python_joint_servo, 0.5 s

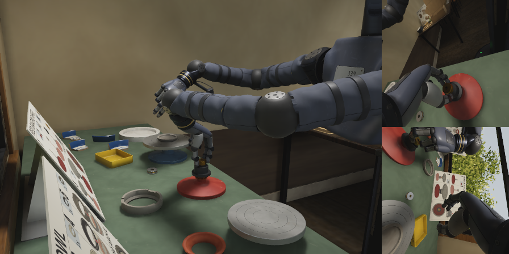R joints 53 68 -46 99 89 -45 -66, 620 -337 209, 65 -13 -75, 28 96 7, 44, tips 15 17 124, 24 76 125, 6 76 125, -10 41 65, -22 39 59. L joints 77 -1 -81 55 110 -84 -83, 500 -106 98, 0 0 -100, 71 70 1, 27, tips 15 -25 125, 24 -67 126, 7 -68 125, -10 -40 66, -22 -39 59. Torso joints 676. Base. Camera 644 800 434, -12 -96 -24, -99 12 0
right.servo_j([0.926, 1.184, -0.809, 1.725, 1.560, -0.786, -1.151])
right.gripper.move(0.044)
right.move_thumb(0.015, 0.017, 0.124)
right.move_index(0.024, 0.076, 0.125)
right.move_middle(0.006, 0.076, 0.125)
right.move_ring(-0.010, 0.041, 0.065)
right.move_little(-0.022, 0.039, 0.059)
left.servo_j([1.336, -0.021, -1.421, 0.955, 1.925, -1.462, -1.443])
left.gripper.move(0.027)
left.move_thumb(0.015, -0.025, 0.125)
left.move_index(0.024, -0.067, 0.126)
left.move_middle(0.007, -0.068, 0.125)
left.move_ring(-0.010, -0.040, 0.066)
left.move_little(-0.022, -0.039, 0.059)
torso.move(0.676)
base.move(0.000, 0.000, 0.000)

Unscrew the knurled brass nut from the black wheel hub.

right.servo_j([0.927, 1.183, -0.809, 1.727, 1.557, -0.787, -1.148])
right.move_thumb(0.015, 0.018, 0.124)
right.move_index(0.024, 0.077, 0.125)
right.move_little(-0.021, 0.039, 0.059)
left.servo_j([1.320, 0.107, -1.433, 1.185, 1.848, -1.236, -1.071])
left.gripper.move(0.008)
left.move_thumb(0.016, -0.037, 0.122)
left.move_index(0.023, -0.059, 0.124)
left.move_middle(0.006, -0.061, 0.124)
left.move_ring(-0.010, -0.040, 0.064)
left.move_little(-0.021, -0.039, 0.058)
